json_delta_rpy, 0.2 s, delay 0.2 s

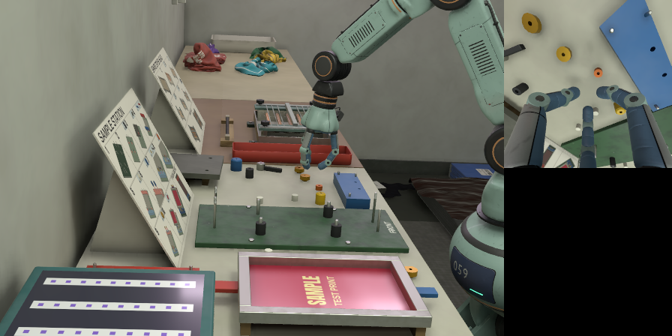R 279 -353 76, 10 -6 -99, -1 100 -6, 30, tips 0 -23 146, 20 12 146, -20 11 146. Base. Camera 1045 1077 561, -37 -88 -30, -93 37 5

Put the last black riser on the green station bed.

{"base": {"forward": -6.8, "left": -6.7, "turn_left": 0.0}}
